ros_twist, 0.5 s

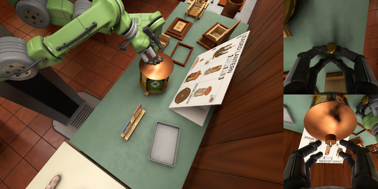R 559 332 254, 56 32 -77, -50 87 0, 47, tips 18 -32 147, 18 31 147, -18 31 147, -18 -31 147. L 471 494 17, 0 0 -100, -97 24 0, 23, tips 18 21 146, 18 -18 147, -18 -5 147, -18 8 146. Base. Camera 692 -45 703, -21 37 -91, 88 47 -1

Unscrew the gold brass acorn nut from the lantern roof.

right_twist: {linear: {x: 0.023, y: 0.013, z: -0.030}, angular: {x: 0.00, y: -0.01, z: 0.00}}
right_gripper: {position: 0.028}
right_thumb: {thumb_x: 0.000, thumb_y: 0.017, thumb_z: 0.000}
right_index: {index_x: 0.000, index_y: -0.016, index_z: 0.000}
right_middle: {middle_x: 0.000, middle_y: -0.016, middle_z: 0.000}
right_ring: {ring_x: 0.000, ring_y: 0.016, ring_z: 0.000}
left_twist: {linear: {x: 0.000, y: 0.000, z: 0.063}, angular: {x: 0.00, y: 0.00, z: 0.00}}
left_gripper: {position: 0.048}
left_thumb: {thumb_x: 0.000, thumb_y: 0.028, thumb_z: 0.001}
left_index: {index_x: 0.000, index_y: -0.028, index_z: 0.000}
left_middle: {middle_x: 0.000, middle_y: -0.044, middle_z: 0.001}
left_ring: {ring_x: 0.000, ring_y: 0.040, ring_z: 0.001}
cmd_vel: {linear: {x: 0.000, y: 0.000}, angular: {z: 0.000}}
